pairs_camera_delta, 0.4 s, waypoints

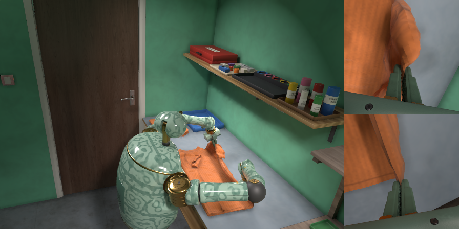R 450 454 1488, 27 82 51, 90 -41 18, 2. L 316 221 1923, 31 80 52, 88 -44 16, 5. Base. Camera 1107, 5 -91 -42

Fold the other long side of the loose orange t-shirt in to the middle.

R: position x=-21 y=+4 z=-5 rotation rx=+0.4 ry=+0.8 rz=-1.6 grip=+2 | L: position x=-25 y=+3 z=-6 rotation rx=+1.1 ry=+1.3 rz=-2.9 grip=+1 | base forward=+0 left=+0 turn_left=+0.0
